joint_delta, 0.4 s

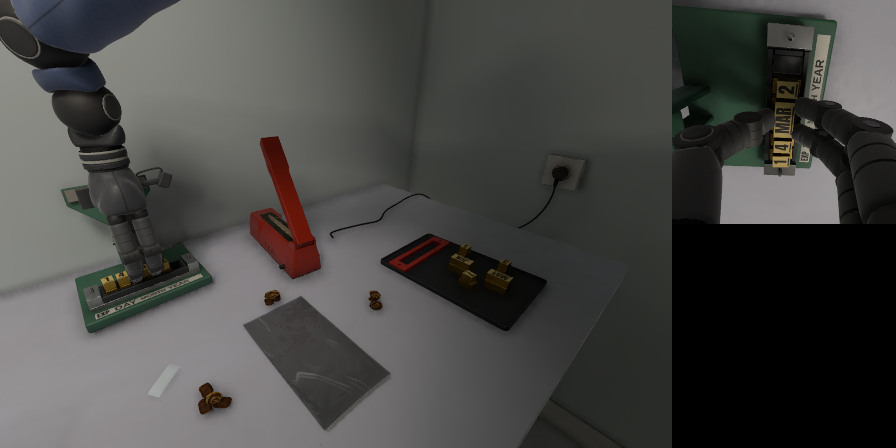R joints 86 -9 -119 47 -67 17 -44, 900 165 67, -3 -1 -100, -97 -24 3, 16, tips 0 -20 176, 15 19 178, -15 18 178. Torso joints 785. Base. Camera 329 82 370, 79 -43 -44, -48 -87 0

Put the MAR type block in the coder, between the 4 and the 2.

R499499499499500500500509t500496500i500505500m500504500 B500500500
